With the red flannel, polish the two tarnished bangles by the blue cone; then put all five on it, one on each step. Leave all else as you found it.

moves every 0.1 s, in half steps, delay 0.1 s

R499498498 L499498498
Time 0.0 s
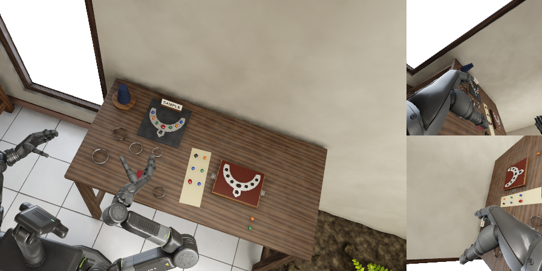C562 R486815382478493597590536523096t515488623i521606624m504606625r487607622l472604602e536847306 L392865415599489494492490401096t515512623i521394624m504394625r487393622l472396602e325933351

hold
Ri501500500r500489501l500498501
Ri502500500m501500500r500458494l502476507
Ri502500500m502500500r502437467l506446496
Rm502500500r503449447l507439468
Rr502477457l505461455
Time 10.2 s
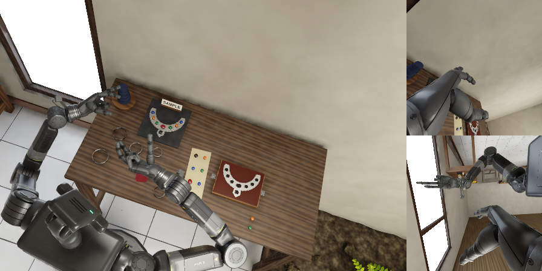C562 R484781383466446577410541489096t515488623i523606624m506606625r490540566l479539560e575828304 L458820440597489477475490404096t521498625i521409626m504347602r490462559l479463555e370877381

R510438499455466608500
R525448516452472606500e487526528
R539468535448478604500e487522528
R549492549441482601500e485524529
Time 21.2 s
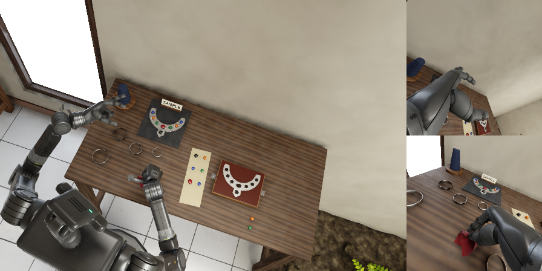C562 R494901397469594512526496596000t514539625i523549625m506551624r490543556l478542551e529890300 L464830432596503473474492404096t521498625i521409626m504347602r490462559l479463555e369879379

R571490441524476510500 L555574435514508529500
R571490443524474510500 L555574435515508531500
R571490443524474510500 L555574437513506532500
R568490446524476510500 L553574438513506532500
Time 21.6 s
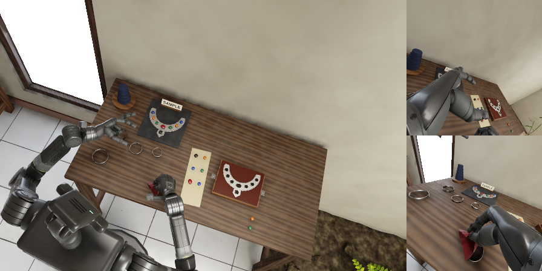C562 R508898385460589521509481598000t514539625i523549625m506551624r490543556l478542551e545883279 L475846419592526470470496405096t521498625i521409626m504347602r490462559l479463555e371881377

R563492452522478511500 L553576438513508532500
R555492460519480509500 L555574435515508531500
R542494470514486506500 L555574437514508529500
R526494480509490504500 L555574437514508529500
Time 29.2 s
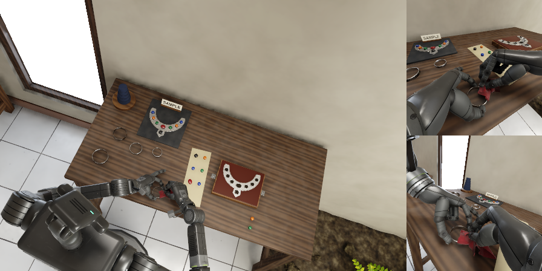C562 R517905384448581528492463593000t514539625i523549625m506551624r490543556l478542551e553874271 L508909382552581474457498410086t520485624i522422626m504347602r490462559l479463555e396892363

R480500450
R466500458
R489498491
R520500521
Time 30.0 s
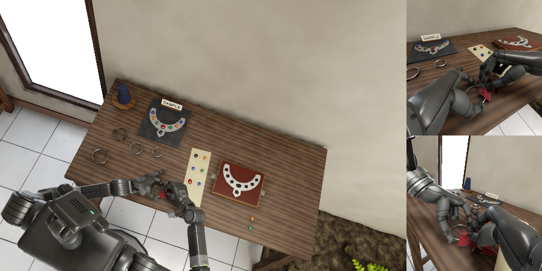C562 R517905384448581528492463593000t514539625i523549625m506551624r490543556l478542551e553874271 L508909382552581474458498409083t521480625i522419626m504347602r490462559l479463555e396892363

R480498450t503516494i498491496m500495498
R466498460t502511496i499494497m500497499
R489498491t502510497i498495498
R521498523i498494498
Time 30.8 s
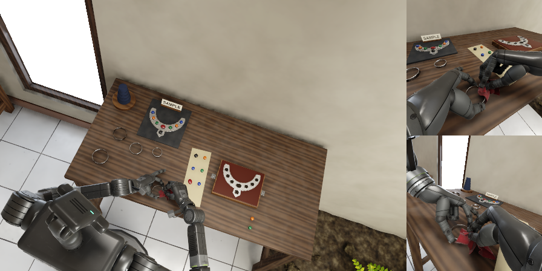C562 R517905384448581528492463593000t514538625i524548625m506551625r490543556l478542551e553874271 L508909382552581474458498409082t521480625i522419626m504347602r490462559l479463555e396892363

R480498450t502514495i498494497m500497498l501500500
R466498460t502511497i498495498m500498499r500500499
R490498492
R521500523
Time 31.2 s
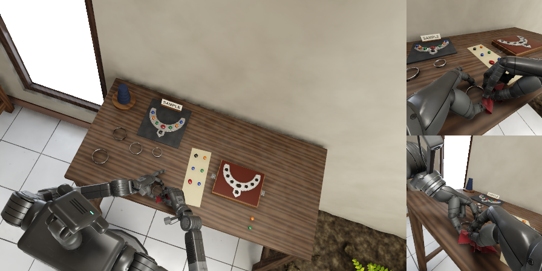C562 R513905375448581528492463593000t514539625i525549625m507551625r490543556l478542551e553872264 L508909381552581474457498410082t521480625i522419626m504347602r490462559l479463555e396892363

R526500549
R510500551
R500498515
R495498468
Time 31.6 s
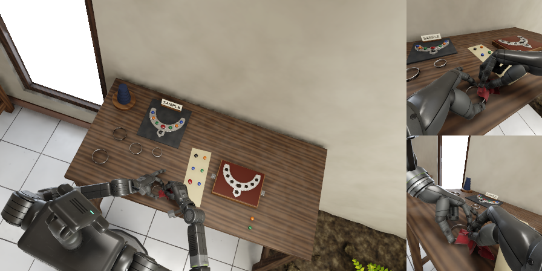C562 R517905384448581528492463593000t514539625i524549625m507552625r490543556l478542551e553874271 L508909382552581474458498409082t521480625i522419626m504347602r490462559l479463555e396892363

R478498450t502512496i498493497m499496498
R466498460t501510497i498494498m499497499
R490498492
R521498523
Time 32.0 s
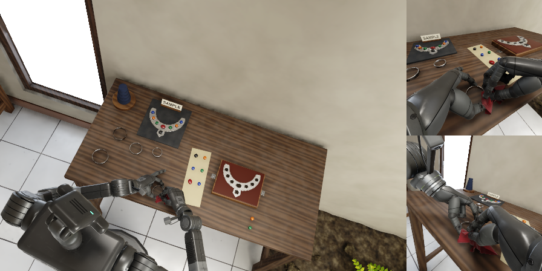C562 R513905375448581528492463593000t514539625i525549625m506551625r490543556l478542551e553872264 L508909381552581474457498410082t521480625i522419626m504347602r490462559l479463555e396892363

R526500549
R510500553
R498496517
R496492472r500500501
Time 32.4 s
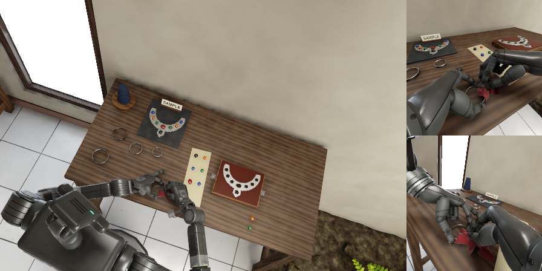C562 R517905384448581528492463593000t514539625i525548625m506551625r490543556l478542551e553874271 L508909382552581474458498409082t521480625i522419626m504347602r490462559l479463555e396892363

R497494466t502511497i498494498m500497499
R500496484
hold
hold
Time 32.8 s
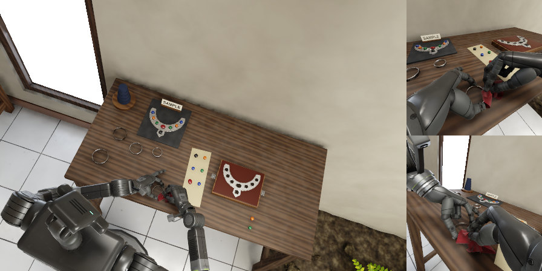C562 R517904379448581528492463593000t514539625i525548625m506551625r490543557l478542551e554872267 L508909381552581474457498410082t521480625i522419626m504347602r490462559l479463555e396892363

hold
hold
R475502490
R458504484
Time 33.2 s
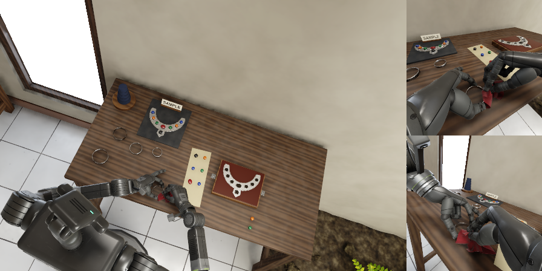C562 R517904379448581528492463593000t514539625i525548625m506551625r490543557l478542551e554872267 L508909382552581474457498410082t521480625i522419626m504347602r490462559l479463555e396892363

R482504501
R519500524
R525500547
R510502551r500500499
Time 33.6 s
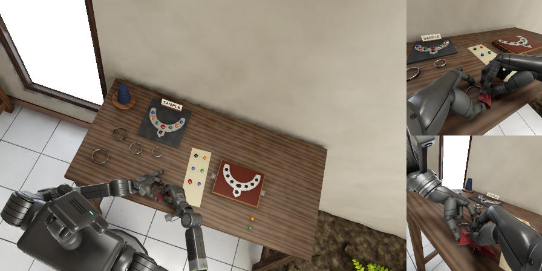C562 R516905380448581528492463593000t514539625i525549625m506551625r490543557l478542551e553873267 L508909382552581474458498409082t521480625i522419626m504347602r490462559l479463555e396892363

R498500517
R494502471t502512496m500496498
R480502450t502514495i497493497m500495497
R466502458t502516494i496492497m500494497
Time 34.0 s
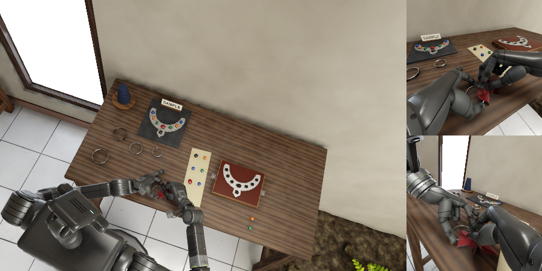C562 R516905381448581528492463593000t514539625i525549625m506551625r490543556l478542551e553873270 L508909382552581474457498410082t521480625i522419626m504347602r490462559l479463555e396892363

R487502489t502518493i496491496
R520500521t502519493i496490496m499492496
R525500547t503520492
R508500552
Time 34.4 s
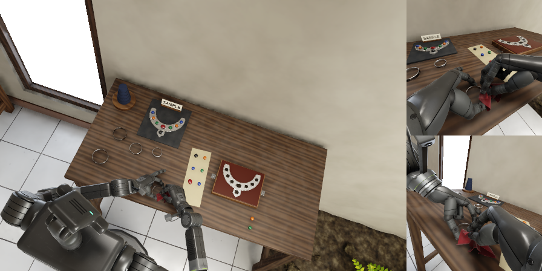C562 R516905380448581528492463593000t514540625i525549625m506551625r490543556l478542551e554872267 L508909382552581474457498409082t521480625i522419626m504347602r490462559l479463555e396892363

R498498515
R497496474
R499496467
R500496484t502518494i496492497m500493497
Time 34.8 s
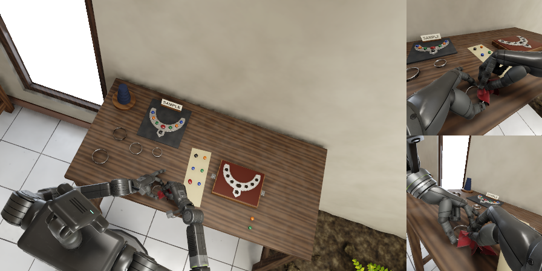C562 R516905381448581528492463593000t514539625i525548625m506551625r490543556l478542551e554873270 L508909382552581474457498410082t521480625i522419626m504347602r490462559l479463555e396892363

Rt502512496i497494498m500496498r499501499l500500499
Rt502511497m500497499
hold
Ri498494498r500500501l500500501
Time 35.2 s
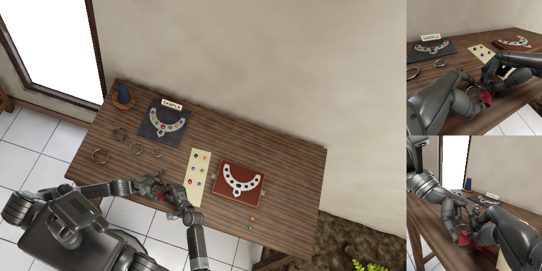C562 R516904380448581528492463593000t514539625i524549625m506551625r490543556l478542551e554872268 L508909382552581474457498410082t521480625i522419626m504347602r490462559l479463555e396892363

R495500497
R479502485
R467504478
R488502493l501500500
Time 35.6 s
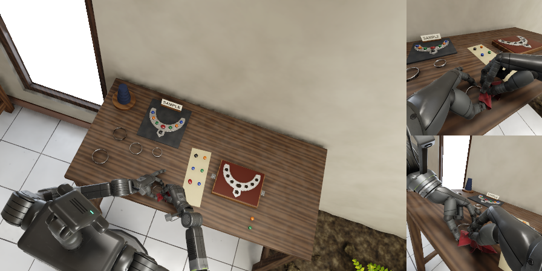C562 R514905378448581528492463593000t514539625i524549625m506551625r490543557l478542551e554872267 L508909382552581474457498410082t521480625i522419626m504347602r490462559l479463555e396892363

R520502521t502511496m500496498
R525502547t502513495i498493497m499495497
R510500551t502515495i497492497m499494497r500500499
R498500515t502517494i497492497
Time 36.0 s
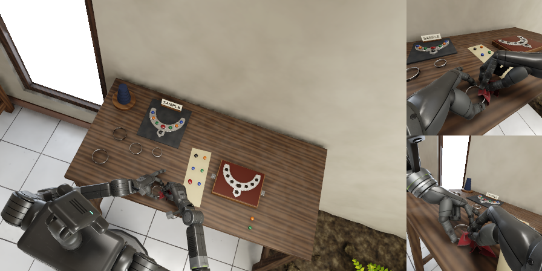C562 R516905383448581528492463592000t514539625i524548625m506551625r490543557l478542551e554873270 L508909382552581474458498409082t521480625i522419626m504347602r490462559l479463555e396892363

R496502470t503519493i497491497m500493497
R480502450t503520492i497490496m500492496
R466502460
R487500491
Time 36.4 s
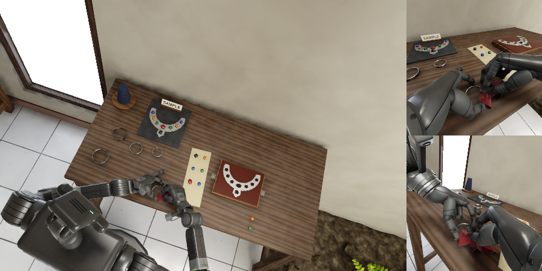C562 R514905378448581528492463593000t514539625i525548625m507551625r490543556l478542551e554872268 L508909382552581474457498410082t521480625i522419626m504347602r490462559l479463555e396892363

R518500522
R523500548
R510500551
R500500515
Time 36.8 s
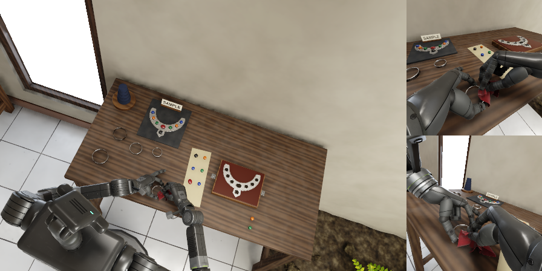C562 R516905383448581528492463593000t515539625i525548625m507551625r490543556l478542551e554873270 L508909382552581474457498409082t521480625i522419626m504347602r490462559l479463555e396892363

R496502472
R480502450
R466502460e503488464
R487500489
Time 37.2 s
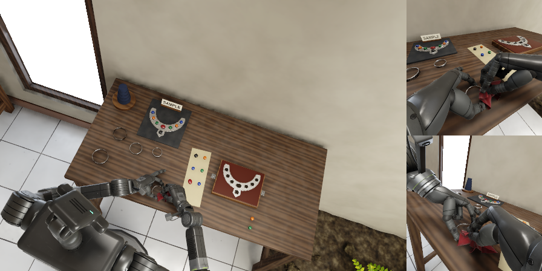C562 R514905378448581528492463593000t515539625i525548625m507551625r490543556l478542551e554872268 L508909382552581474457498410082t521480625i522419626m504347602r490462559l479463555e396892363

R518500522
R525500547
R508500552
R496498516
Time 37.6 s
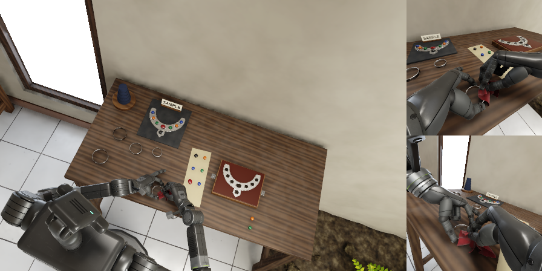C562 R516905383448581528492463593000t515539625i525548625m507551625r490543556l478542551e555872270 L508909382552581474457498410082t521480625i522419626m504347602r490462559l479463555e396893363

R497496474
R499496465
Rt502518494i496492497m498494497l500500499
Rt501513496i497494498m499496498
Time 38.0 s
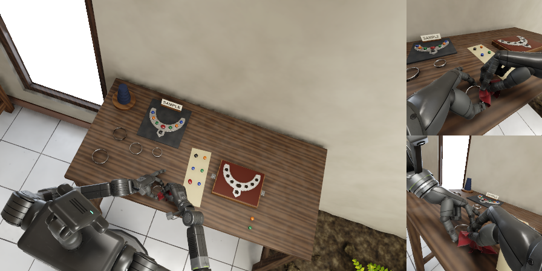C562 R516904380448581528492463593000t515539625i525548625m507551625r490543556l478542551e555872269 L508909382552581474457498410082t521480625i522419626m504347602r490462559l479463555e396893363

Rt501511497i498495498m499497499
Rl500500501
hold
hold
R479502485r500500501
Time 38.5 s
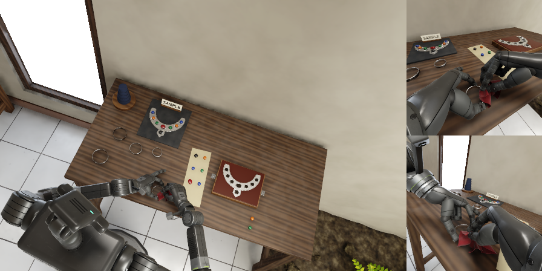C562 R516904380448581528492463593000t514539625i525549625m506551625r490543556l478542551e555871269 L508909382552581474457498410082t521480625i522419626m504347602r490462559l479463555e396893363

R466504476l501500500
R488502493
R520502521t502512496i497493498m500496498
R525502547t502514495i497492497m500495497r500500499
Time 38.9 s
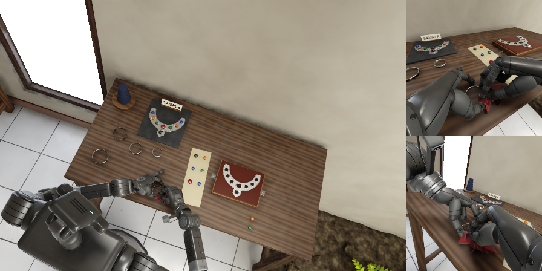C562 R513905378448581528492463593000t514540625i525549625m506551625r490543557l478542551e554871266 L508909382552581474457498410082t521480625i522419626m504347602r490462559l479463555e396893363

R510502551t502516495i497491497m500494497
R498502515t502518493i497491496m499493496
R496502470t503519493i496490496
R478502450t503520492m499492496
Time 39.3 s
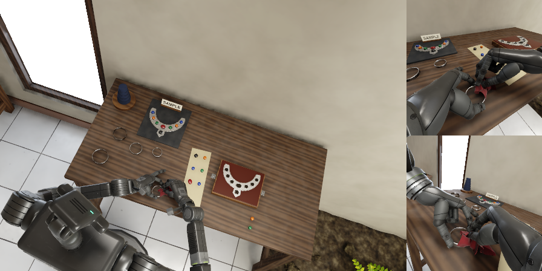C562 R516905385448581528492463593000t514540625i525549625m506552625r490543556l478542551e554873273 L508909382552581474457498410082t521480625i522419626m504347602r490462559l479463555e396893363

R466502458
R487500489
R518500522t503520492
R524500549
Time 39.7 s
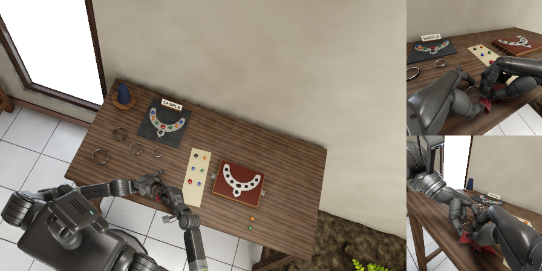C562 R513905377448581528492463593000t514540625i524549625m506551625r490543556l478542551e555871266 L508909382552581474457498410082t520480625i522419626m504347602r490462559l479463555e396893363

R508502552
R498500515
R496502470
R480502450
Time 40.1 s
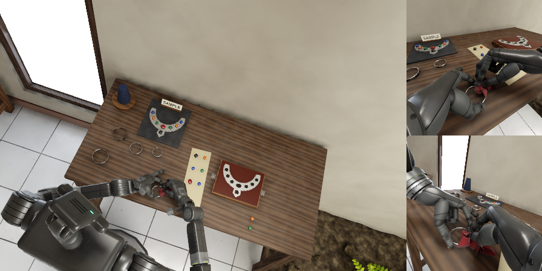C562 R516905385448581528492463593000t514540625i524549625m506551625r490543556l478542551e554873273 L508909382552581474457498410082t521480625i522419626m504347602r490462559l479463555e396893363

R466502458
R487500489
R518500522
R523500548
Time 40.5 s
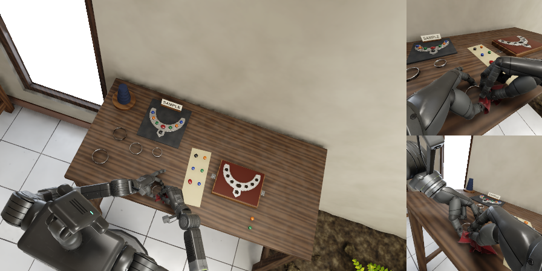C562 R513905377448581528492463593000t514540625i524549625m506551625r490543556l478542551e555871266 L508909382552581474457498410082t520480625i522419626m504347602r490462559l479463555e396893363

R508500552
R498498515
R497496474
R499496465t503517494m500493497
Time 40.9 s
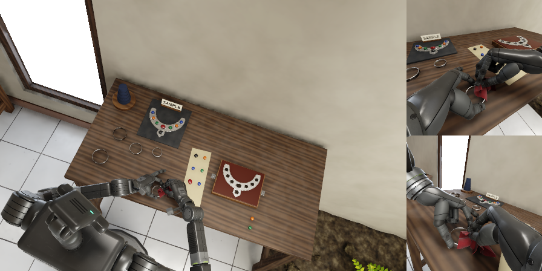C562 R516905385448581528492463593000t514540625i524549625m506551625r490543556l478542551e555873273 L508909382552581474457498410082t521480625i522419626m504347602r490462559l479463555e396893363

Rt503519493m500493496
hold
hold
Lt500508500i500492500
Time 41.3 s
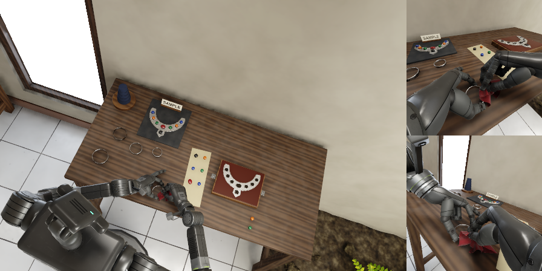C562 R516904380448581528492463593000t514540625i524549625m507551625r490543556l478542551e555871269 L508909382552581474457498410082t521480625i522419626m504347602r490462559l479463555e396893363

Lt501525500i500487500
Lt503530498i500483498
Lt501528496i500487498
Lt499508499i499494499
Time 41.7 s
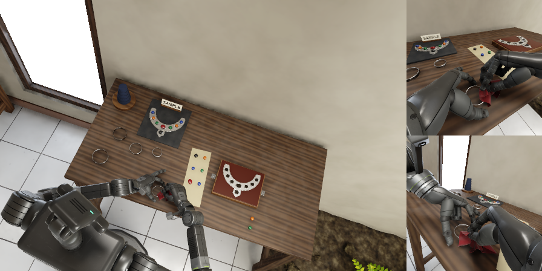C562 R516904380448581528492463593000t514540625i524549625m507551625r490543556l478542551e555871269 L508909382552581474457498410096t522501625i522407626m504347602r490462559l479463555e396893363

Lt498497501i499500500
Lt498492502
hold
hold
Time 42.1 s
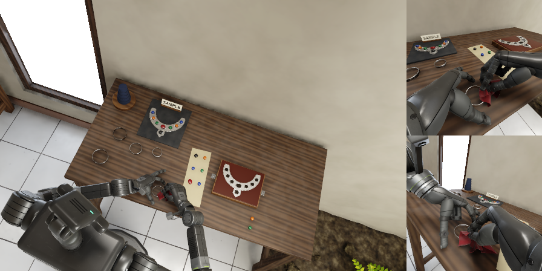C562 R516904380448581528492463593000t514540625i524549625m507551625r490543556l478542551e555871269 L508909382552581474457498410096t521507624i522402625m504347602r490462559l479463555e396893363

Lt500499500
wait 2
R498480501 L499478502
R499458504 L494460508
R505434517 L477450529500494500500
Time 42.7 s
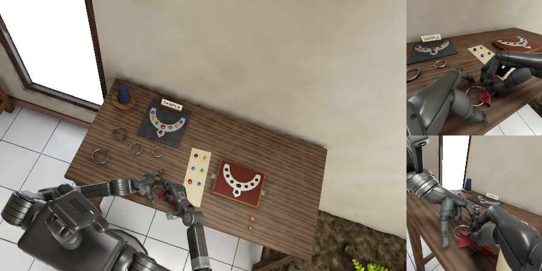C562 R516902380448581528492463593000t514540625i524549625m507551625r490543556l478542551e556871269 L508907382552581474457498410096t521504625i522403625m504347602r490462559l479463555e396892363

R505424534 L457456555500490500500
R490434561 L440468577500486500500e457482533
R469454585 L433482589500486500500e447480533
R452476598 L428488592500484500500e443480528
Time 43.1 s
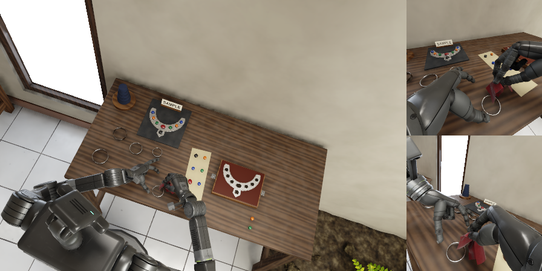C562 R515889389448581528492463593000t514540625i524549625m507551625r490543556l478542551e558869276 L499899393554581478464499407096t521504625i522403625m504347602r490462559l479463555e392890368

R446488600t503520492m499492496 L428488594500484500500
R443494596 L432488591500484500500
R445494594 L431488589500484500500
R445492594 L429488590500484500500
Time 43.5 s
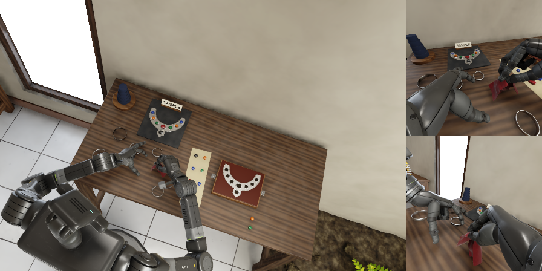C562 R504887409448581527492463593000t514540625i524549625m507551625r490543556l478542551e552876298 L485897413556581484475498403096t521504625i522403625m504347602r490462559l479463555e381886374

R445494594 L429488590500484500500
R443498594 L431488589500484500500e458472520
R440502593502502499500 L431488589500482500500e460472521
R439510589502506499500 L431488589502482499500
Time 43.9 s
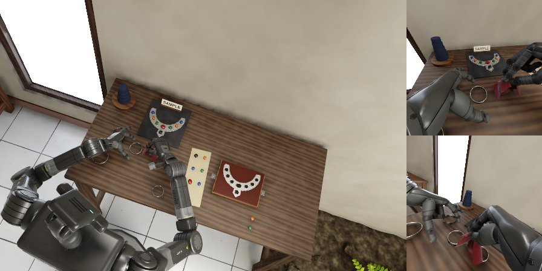C562 R493887429448581527492463593000t514540625i524549625m507551625r490543556l478542551e541876318 L470895432558581490486498401096t521504625i522403625m504347602r490462559l479463555e372881377

R437520581502508499500 L433490587502484499500
R440528570502510499500 L441504578500486500500
R446532560500510500500 L452520567500488500500
R458528545500510500500 L474532540500492500500
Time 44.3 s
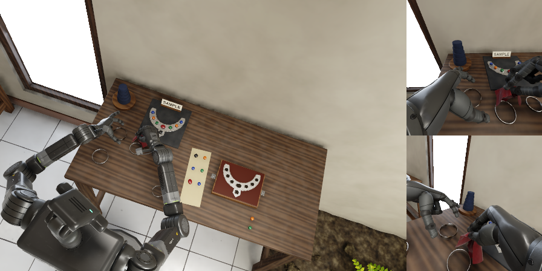C562 R480891446449581530496463593000t514540625i524549625m507551625r490543556l478542551e528875333 L457895450559581496497498400096t521504625i522403625m504347602r490462559l479463555e366876381

R472518528502508499500 L494534516
R487508514 L502522501
hold
R501498498 L503498495
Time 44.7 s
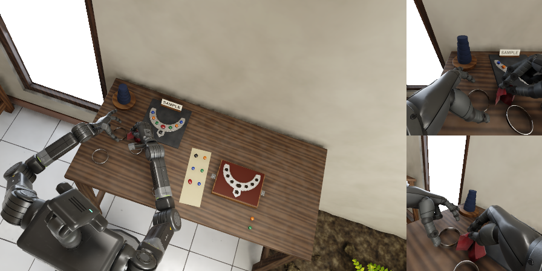C562 R475895452451581532500463593000t514540625i524549625m507551625r490543556l478542551e520874338 L455901454559581498499498400096t521504625i522403625m504347602r490462559l479463555e366877380

hold
L501498498
hold
hold
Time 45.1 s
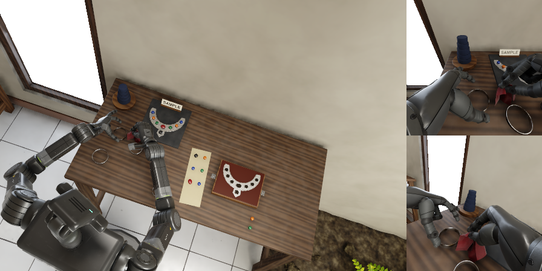C562 R475895452451581533500463593000t514540625i524549625m507551625r490543556l478542551e519874338 L455901454559581498499498400096t521504625i522403625m504347602r490462559l479463555e366877380

hold
hold
R505496495 L503496495
hold
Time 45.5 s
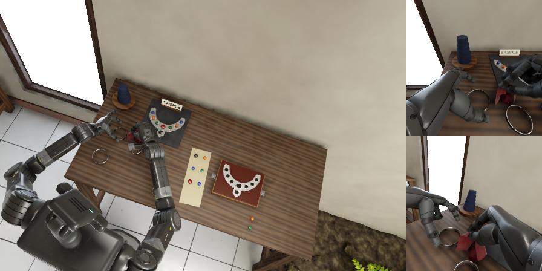C562 R475895452451581533500463593000t514540625i524549625m507551625r490543556l478542551e519874338 L455901454559581498499498400096t521504625i522403625m504347602r490462559l479463555e366877380

L503496495
hold
hold
hold
